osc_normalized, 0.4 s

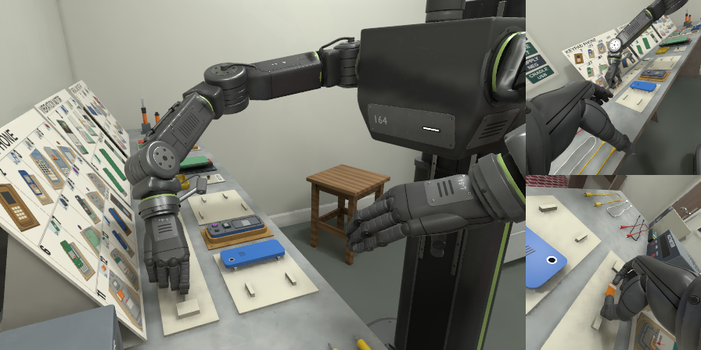R 591 -32 3, 0 0 -100, 17 99 0, 12, tips 14 20 90, 15 54 91, 5 36 61, -8 34 54, -18 33 49. L 389 201 135, -9 -41 -91, -76 62 -21, 81, tips 13 10 103, 18 -89 104, 3 -90 105, -11 -90 102, -24 -88 86. Base. Camera 704 434 353, -47 -81 -34, -86 51 -3

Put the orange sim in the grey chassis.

[-0.041, -0.031, 0.140, 0.000, 0.000, 0.000, 0.78, 0.001, 0.008, 0.000, 0.000, -0.007, 0.001, 0.000, 0.000, -0.007, 0.000, 0.000, 0.000, 0.000, 0.000, 0.000, 0.000, 0.000, 0.000, 0.000, 0.000, 0.000, -1.00, 0.000, 0.000, 0.000, 0.000, 0.000, 0.000, 0.000, 0.000, 0.000, 0.000, 0.000, 0.000, 0.000, 0.000, 0.000, 0.000, 0.000, 0.000]
